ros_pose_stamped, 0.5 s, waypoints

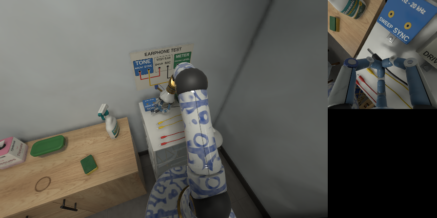R 577 78 59, -9 45 -89, 23 -86 -46, 2, tips 0 -9 130, 8 2 133, -9 2 132. Base. Head -9 48. Camera 18 139 693, 66 -10 -74, -16 -99 0
pose: {position: {x: 0.5766, y: 0.0782, z: 0.0589}, orientation: {x: -0.963, y: -0.124, z: 0.018, w: 0.237}}
gripper: {position: 0.0017}
thumb: {thumb_x: 0.0000, thumb_y: -0.0090, thumb_z: 0.1297}
index: {index_x: 0.0083, index_y: 0.0015, index_z: 0.1327}
middle: {middle_x: -0.0089, middle_y: 0.0017, middle_z: 0.1325}
base: {forward: 0.0000, left: 0.0000, turn_left: 0.000}
head: {pan: -0.156, tilt: 0.839}

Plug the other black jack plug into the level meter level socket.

pose: {position: {x: 0.6384, y: -0.0139, z: 0.1768}, orientation: {x: -0.939, y: -0.297, z: -0.152, w: 0.086}}
gripper: {position: 0.0000}
thumb: {thumb_x: 0.0000, thumb_y: -0.0056, thumb_z: 0.1277}
index: {index_x: -0.0044, index_y: -0.0024, index_z: 0.1241}
middle: {middle_x: 0.0041, middle_y: -0.0023, middle_z: 0.1234}
head: {pan: -0.159, tilt: 0.839}
